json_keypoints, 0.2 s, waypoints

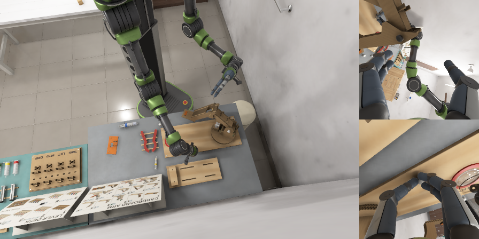R 520 -355 835, -18 21 -96, -92 -37 9, 2, tips 0 -10 145, 12 6 145, -12 11 146. L 494 -69 1132, 0 -99 -14, 25 -14 96, 106, tips 0 62 146, 12 -61 147, -12 -61 147. Base. Camera 657 -621 2096, -22 29 -93, 81 58 -1
{"right": {"points": [541.2, -379.8, 950.7, 530.1, -350.6, 834.3, 510.2, -358.7, 836.2], "thumb": [0.0, -10.3, 144.6], "index": [11.5, 5.7, 145.3], "middle": [-11.5, 11.1, 145.6]}, "left": {"points": [493.6, 50.2, 1148.9, 509.5, -77.1, 1192.3, 477.6, -60.0, 1071.8], "thumb": [0.0, 62.0, 145.7], "index": [11.5, -60.9, 146.8], "middle": [-11.5, -60.9, 146.8]}, "base": [0.0, 0.0, 0.000]}

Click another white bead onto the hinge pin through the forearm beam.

{"right": {"points": [541.4, -379.1, 952.8, 529.6, -350.2, 836.5, 511.2, -357.7, 838.2], "thumb": [0.0, -7.9, 143.7], "index": [11.5, 4.4, 145.8], "middle": [-11.5, 8.1, 145.6]}, "left": {"points": [493.3, 50.6, 1148.7, 509.3, -76.8, 1192.5, 477.3, -59.8, 1071.7], "thumb": [0.0, 62.2, 145.7], "index": [11.5, -61.2, 146.8], "middle": [-11.5, -61.2, 146.7]}}
